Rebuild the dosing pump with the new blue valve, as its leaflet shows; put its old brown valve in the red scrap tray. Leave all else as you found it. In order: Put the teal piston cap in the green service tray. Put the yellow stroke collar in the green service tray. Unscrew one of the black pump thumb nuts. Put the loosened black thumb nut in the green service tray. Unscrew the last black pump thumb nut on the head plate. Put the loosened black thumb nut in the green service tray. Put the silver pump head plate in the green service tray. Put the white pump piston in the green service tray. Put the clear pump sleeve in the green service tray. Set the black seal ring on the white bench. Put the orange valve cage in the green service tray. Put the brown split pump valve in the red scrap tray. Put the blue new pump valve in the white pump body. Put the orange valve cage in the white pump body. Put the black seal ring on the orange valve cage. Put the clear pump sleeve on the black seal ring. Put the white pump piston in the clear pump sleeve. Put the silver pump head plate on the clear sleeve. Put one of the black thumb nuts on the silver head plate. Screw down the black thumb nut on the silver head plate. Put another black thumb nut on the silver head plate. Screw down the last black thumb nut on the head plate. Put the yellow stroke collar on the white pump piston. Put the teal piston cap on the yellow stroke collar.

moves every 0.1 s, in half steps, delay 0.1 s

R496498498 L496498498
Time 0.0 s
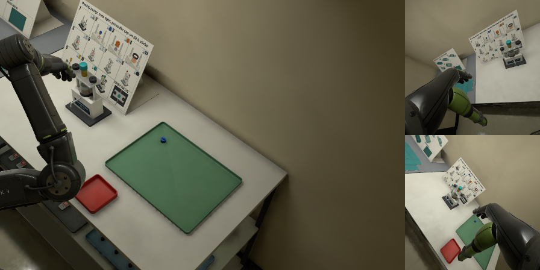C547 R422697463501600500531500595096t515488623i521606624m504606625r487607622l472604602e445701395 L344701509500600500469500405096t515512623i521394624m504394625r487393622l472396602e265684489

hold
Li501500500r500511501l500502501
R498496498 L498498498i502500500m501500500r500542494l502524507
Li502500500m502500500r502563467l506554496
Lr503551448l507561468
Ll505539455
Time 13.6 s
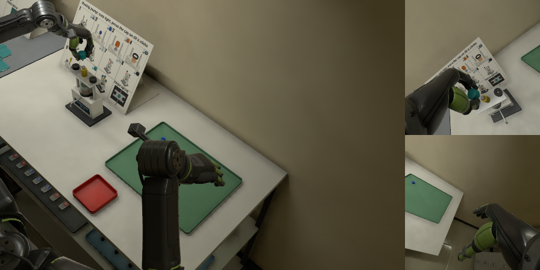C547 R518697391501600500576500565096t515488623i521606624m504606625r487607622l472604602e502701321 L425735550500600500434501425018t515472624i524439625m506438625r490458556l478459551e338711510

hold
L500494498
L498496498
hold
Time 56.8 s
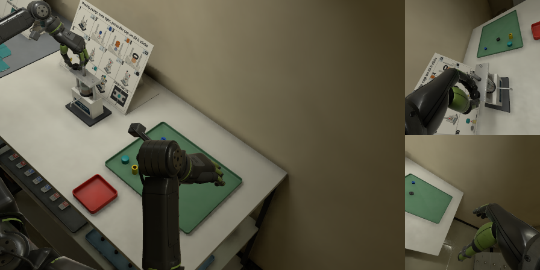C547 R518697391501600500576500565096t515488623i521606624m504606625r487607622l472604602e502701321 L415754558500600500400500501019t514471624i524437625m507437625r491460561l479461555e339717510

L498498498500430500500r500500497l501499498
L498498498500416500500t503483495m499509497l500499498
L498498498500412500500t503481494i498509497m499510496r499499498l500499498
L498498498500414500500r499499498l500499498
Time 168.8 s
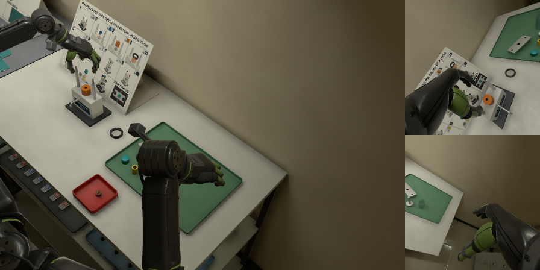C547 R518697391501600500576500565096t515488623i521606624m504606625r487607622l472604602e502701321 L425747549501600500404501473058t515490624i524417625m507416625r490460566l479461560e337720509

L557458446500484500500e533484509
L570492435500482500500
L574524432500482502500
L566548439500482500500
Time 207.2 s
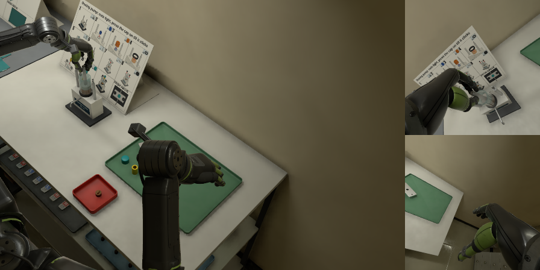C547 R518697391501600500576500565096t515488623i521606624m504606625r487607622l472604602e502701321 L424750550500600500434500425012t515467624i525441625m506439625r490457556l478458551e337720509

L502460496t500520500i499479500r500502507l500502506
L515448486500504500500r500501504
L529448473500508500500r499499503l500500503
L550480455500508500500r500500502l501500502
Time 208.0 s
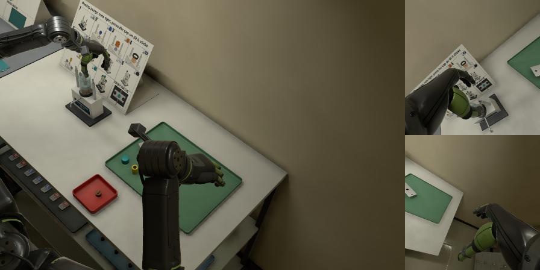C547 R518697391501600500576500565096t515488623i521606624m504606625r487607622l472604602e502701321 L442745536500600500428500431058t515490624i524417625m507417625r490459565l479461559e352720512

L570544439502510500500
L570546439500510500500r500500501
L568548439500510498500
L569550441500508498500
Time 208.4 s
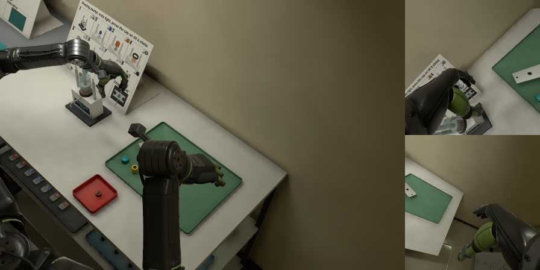C547 R518697390501600500576500565096t515488623i521606624m504606625r487607622l472604602e502701321 L458755523500600500423499437058t515490624i524417625m507417625r490460566l479461559e365725511

L567554441500508500500
L567556443500510500500e561520484
L565558445500510500500e560522480
L563556446500508498500
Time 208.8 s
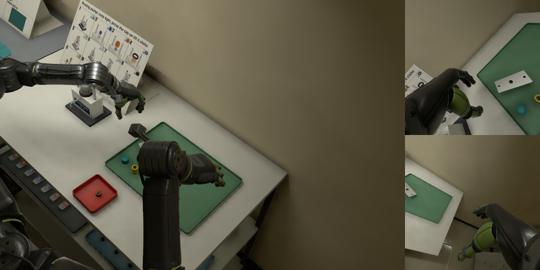C547 R518697390501600500576500565096t515488623i521606624m504606625r487607622l472604602e502701321 L473767510499600500418499442058t515490624i524417625m507417625r490459566l479461559e378730507

L561560446500508498500
L559564448502510498500
L552562455502510498500
L531554471500506500500
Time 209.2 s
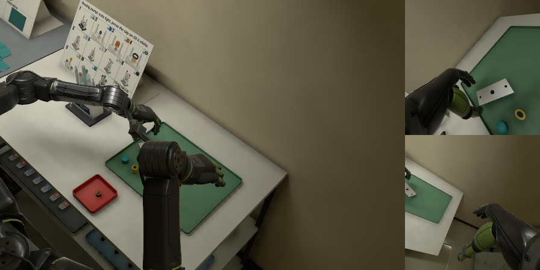C547 R518697390501600500576500565096t515488623i521606624m504606625r487607622l472604602e502701321 L487781498500600500414500448058t515490624i524417625m507417625r490459566l479461559e390738500

L513540489500504500500
L502522498
hold
L496500498
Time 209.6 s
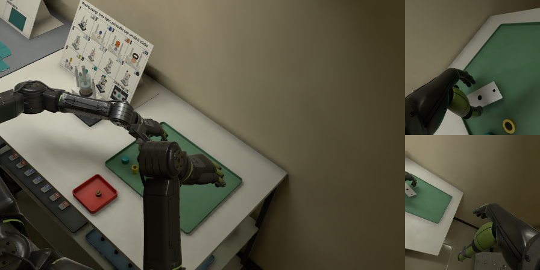C547 R518697390501600500576500565096t515488623i521606624m504606625r487607622l472604602e502701321 L490789495500600500413500451058t515490624i524417625m507417625r490459566l479461559e392741498

hold
L498498500
hold
hold
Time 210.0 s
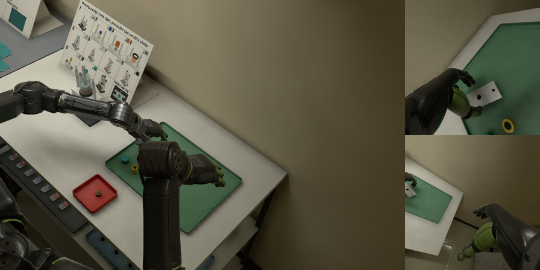C547 R518697390501600500576500565096t515488623i521606624m504606625r487607622l472604602e502701321 L490789495500600500413500451058t515490624i524417625m507417625r490459566l479461559e392741498

hold
hold
hold
L496498502
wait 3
L492510499500508500500
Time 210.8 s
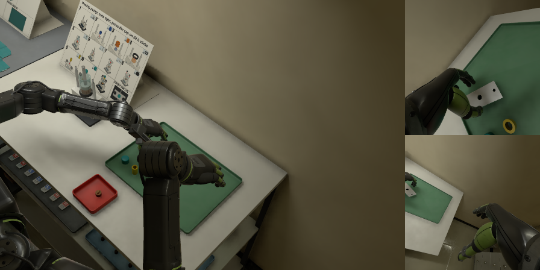C547 R518697390501600500576500565096t515488623i521606624m504606625r487607622l472604602e502701321 L490789496500600500413500451058t515490624i524417625m507417625r490459566l479461559e392741498

L490524497500514498500
L492528499500510498500
L496522500500504500500e498500500
L496512500e502498500
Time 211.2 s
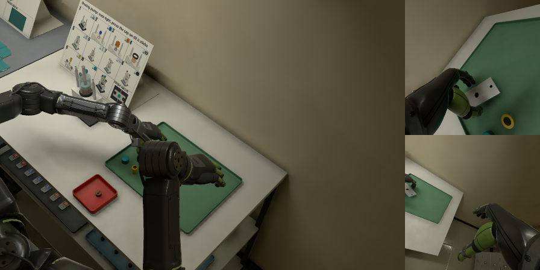C547 R518697390501600500576500565096t515488623i521606624m504606625r487607622l472604602e502701321 L489795495500600500410500457058t515490624i524417625m507417625r490459566l479461559e390742498

hold
hold
hold
L498500500t500495500i500505500m500505500
hold
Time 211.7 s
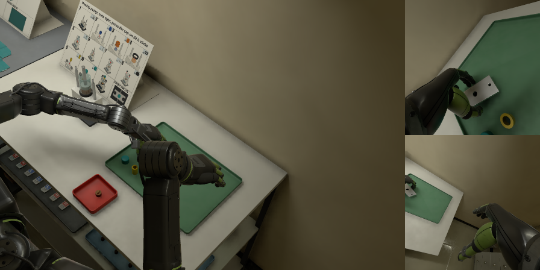C547 R518697390501600500576500565096t515488623i521606624m504606625r487607622l472604602e502701321 L489795495500600500410500457057t515489624i524418626m506418625r490459566l479461559e390742498

Lt500495500i500505500m500505500
Lt500496500i500505500m500505500
Lt500496500i500505500m500505500
Lt500499500i500501500m500501500
Lt501493499i500502499m500502499r500500499l500500499
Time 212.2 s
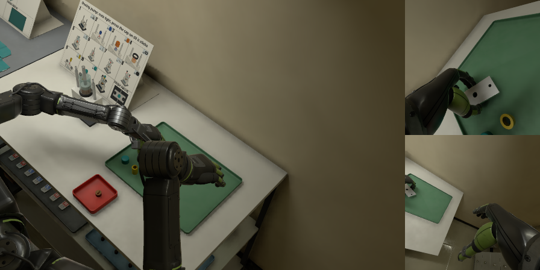C547 R518697390501600500576500565096t515488623i521606624m504606625r487607622l472604602e502701321 L489795495500600500410500457048t515486625i524423626m507423626r490459566l479461559e390743498

Lt501489498i499504499m500504498r500500497l500500497
Lt501488498i499505499l501500497
Lt501488499i499507500m500506499r500500497
L498494500r500500497l501499498
L498478500i500507499l500500498
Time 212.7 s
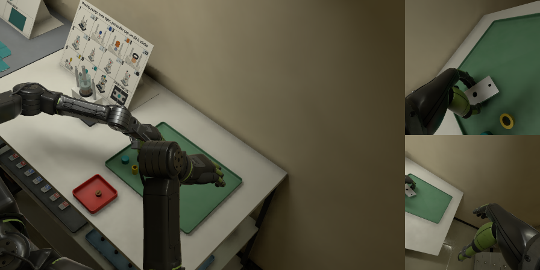C547 R518697390501600500576500565096t515488623i521606624m504606625r487607622l472604602e502701321 L489795495500600500410500457046t515484624i524423626m507423625r490459563l479461556e390743498

L494456503r500500497l500500498
L481432514500494500500t500488498r500500497l500500498
L467416527500490500500
L452414539500490500500i499505499r500499497l500499498
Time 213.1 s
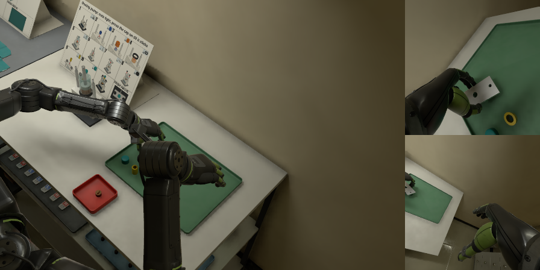C547 R518697390500600500576500565096t515488623i521606624m504606625r487607622l472604602e502701321 L487785497500600500411500454046t515484624i524424625m507423625r490460559l479460554e387737502

L440420548500490500500
L435424553498490500500e445460530
L433426553498490500500r499499499l500499499
L433428555500490500500
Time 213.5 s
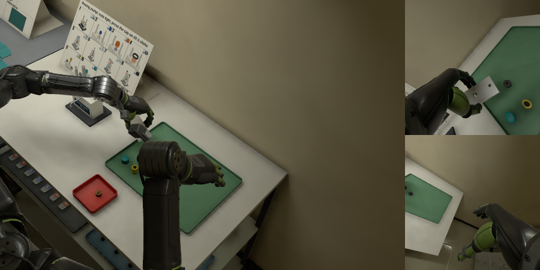C547 R518697390501600500576500565096t515488623i521606624m504606625r487607622l472604602e502701321 L474768508500600500415500447046t515484624i524424625m507423625r490459557l479459552e375729508

L433430555500490500500
L431434555500490500500
L429436557500490500500
L427438559500490502500
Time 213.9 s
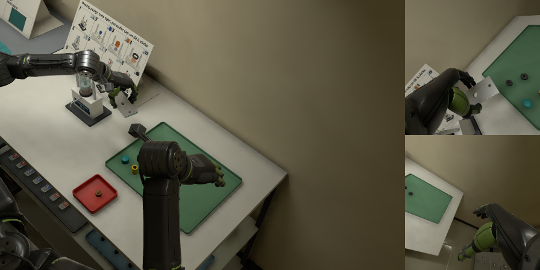C547 R518697390501600500576500565096t515488623i521606624m504606625r487607622l472604602e502701321 L458752522501600500420501440046t515484624i524424625m507423625r490458556l478458551e362723511

L427440559500490502500e450468505
L426442560500490500500e450468503
L424444560500488500500e448476499
L424450562500488500500e451480497
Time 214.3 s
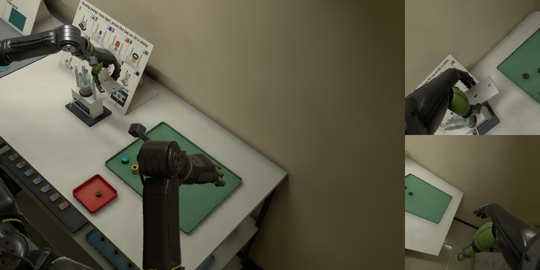C547 R518697390501600500576500565096t515488623i521606624m504606625r487607622l472604602e502701321 L441740536500600500425500434046t515484624i524424625m507423625r490458556l478458551e350717512

L426456562500488500500
L427486559500486500500
L437514550500486500500
L461536530500490502500
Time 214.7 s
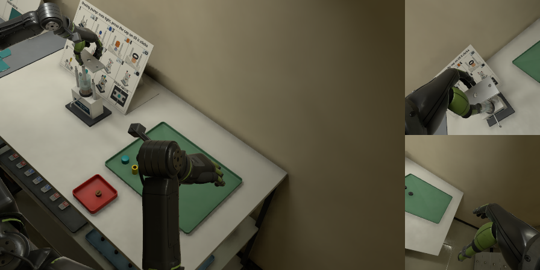C547 R518697391501600500576500565096t515488623i521606624m504606625r487607622l472604602e502701321 L428736548500600500431500427046t515484624i524424625m507423625r490458556l478458551e340716510

L485538512500494500500
L496524500500496500500
hold
hold
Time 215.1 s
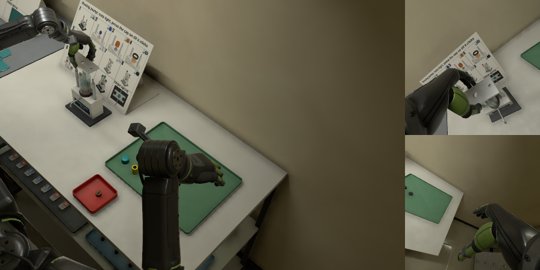C547 R518697391501600500576500565096t515488623i521606624m504606625r487607622l472604602e502701321 L424742551500600500435500424046t515484624i524424625m507423625r490458556l478458551e338717510

hold
hold
hold
L502496498
Lt502488499r500499499
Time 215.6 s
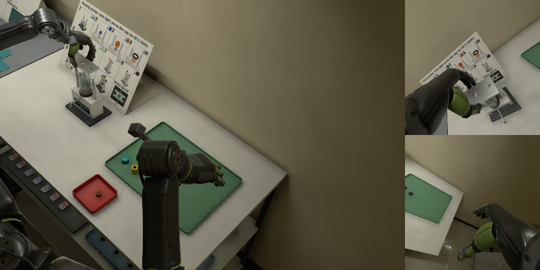C547 R518697391501600500576500565096t515488623i521606624m504606625r487607622l472604602e502701321 L425742550500600500435500424046t515484624i524424625m507423625r490458556l478458551e338717510

hold
hold
hold
hold
